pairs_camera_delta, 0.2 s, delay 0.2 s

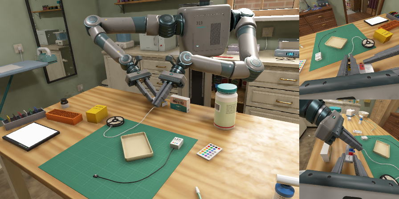R 21 -9 1037, 56 74 -38, -77 30 -56, 35. L 30 18 964, -55 80 -24, -67 -24 70, 9. Camera 483, -7 -92 -39

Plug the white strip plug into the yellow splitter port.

R: position x=+0 y=+0 z=+0 grip=-10 | L: position x=+3 y=+0 z=+1 grip=-9
